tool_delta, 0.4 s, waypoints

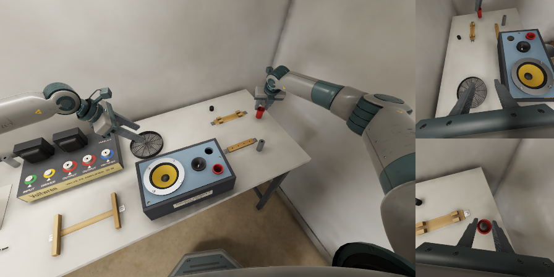R 281 647 717, 2 93 38, 100 0 -5, 41. L -267 534 446, 46 85 25, 47 1 -88, 56. Base. Camera 724, 0 79 62, 100 0 0

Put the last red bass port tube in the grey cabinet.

R486440344505499487489 L500500500 B500500500
